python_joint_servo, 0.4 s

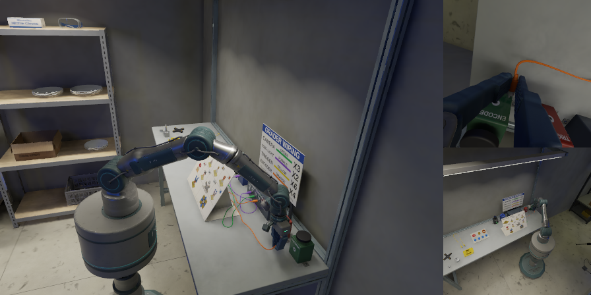R joints 12 57 70 0 49 -30, 721 -142 68, 7 -2 -100, -31 95 -4, 11. Torso joints 281. Base. Camera 428 -1045 957, 4 90 -43, 100 -3 3
arm.servo_j([0.201, 0.997, 1.223, -0.003, 0.850, -0.520])
arm.gripper.move(0.011)
torso.move(0.281)
base.move(0.000, 0.000, 0.000)

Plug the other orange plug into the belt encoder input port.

arm.servo_j([0.211, 1.104, 1.041, -0.020, 0.952, -0.506])
arm.gripper.move(0.000)
